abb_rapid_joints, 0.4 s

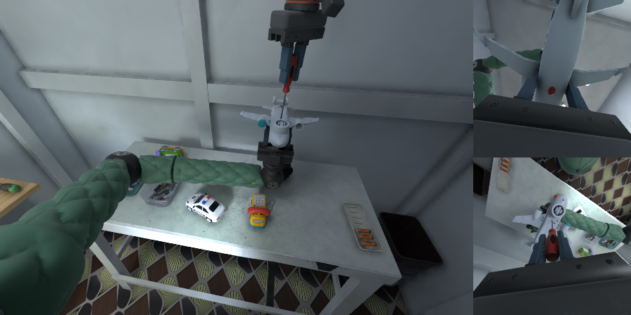R joints 139 30 -114 112 129 -79 28, 623 -31 547, 2 1 -100, -66 75 0, 22. L joints 67 27 -92 106 -114 -96 99, 650 -28 397, 0 0 100, 0 100 0, 51. Torso joints 664. Base. Head 9 39. Camera 148 14 683, 76 13 -64, 16 -99 0
T_ROB_R: MoveAbsJ [139.1,30.1,-114.0,111.5,129.0,-79.4,27.6], vmax, fine, tool0;
T_ROB_R: g_MoveTo 21.6;
T_ROB_L: MoveAbsJ [66.5,26.9,-92.0,105.9,-114.2,-96.4,99.3], vmax, fine, tool0;
T_ROB_L: g_MoveTo 51.3;
Set_torso [663.9];
Set_base [0.0,0.0,0.0];
Set_head [9.4,39.0];

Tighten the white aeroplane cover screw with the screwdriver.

T_ROB_R: MoveAbsJ [130.6,32.6,-103.7,111.4,123.2,-86.2,-21.8], vmax, fine, tool0;
T_ROB_R: g_MoveTo 0.0;
T_ROB_L: MoveAbsJ [66.6,27.0,-92.0,106.0,-114.2,-96.4,99.2], vmax, fine, tool0;
T_ROB_L: g_MoveTo 41.3;
Set_base [0.0,-0.1,0.0];
